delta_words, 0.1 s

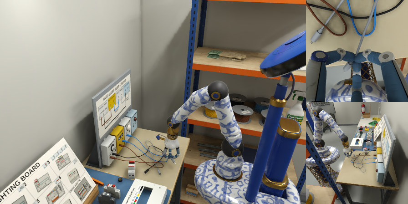R 121 958 1128, -1 100 0, 84 1 54, 0, tips 0 -12 133, 4 -1 133, -6 3 134. Base. Camera 1013, 1 46 89, 100 -1 0

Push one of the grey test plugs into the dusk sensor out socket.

R right 10 up 17 away 30 tipaway 1 ccw 15 open 1t500512492i483493485m517491486
